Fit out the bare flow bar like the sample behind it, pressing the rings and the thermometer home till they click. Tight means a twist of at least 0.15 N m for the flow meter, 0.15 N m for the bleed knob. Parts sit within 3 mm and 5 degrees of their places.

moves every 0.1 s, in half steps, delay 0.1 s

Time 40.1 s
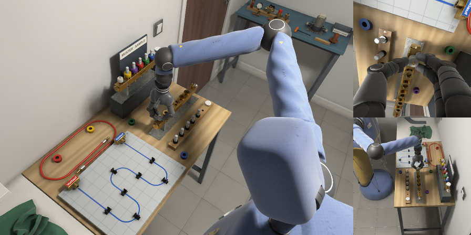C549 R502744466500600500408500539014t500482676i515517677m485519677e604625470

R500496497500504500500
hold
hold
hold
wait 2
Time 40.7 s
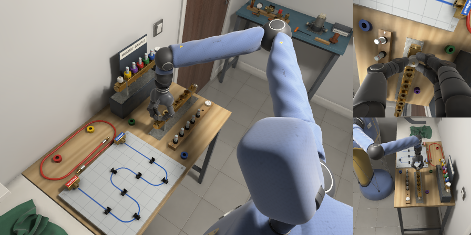C549 R502744466499600500409499540014t500482676i515518677m485519677e605626470

R502496499
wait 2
Rt500517493i500487495m500486495
R500494497t500501500i500499500m500499500
R500492497t500499500i500501500m500501500
R502490499t500498500i500502500m500502500
R503482498t500497499i500503499m500503499e499482496
R505470496500498500500t500494500i500506500m500505500e504468492
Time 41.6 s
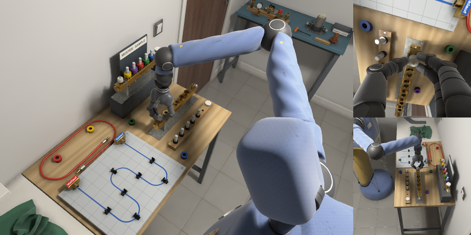C549 R502743466500600500409500541019t500479676i515520678m485522678e605625470

R514464492500490500500t500494500i500505499m500505500e512460489
R525466490500476500500i500504500e520470490
R532474489500446500500t500498500e527482493
R535486490499420498500e531488495
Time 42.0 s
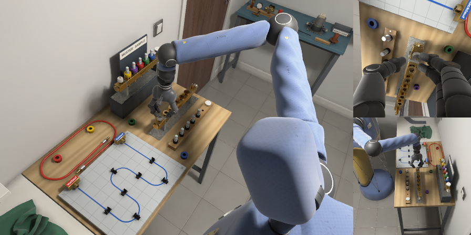C549 R505737465500600500406499533031t500473676i515526678m485527678e608617468

R536494489499406498500e528492494
R536496489500404500500t500499500e533494494
R538498487500402500500e533494494
R538498487499404498500
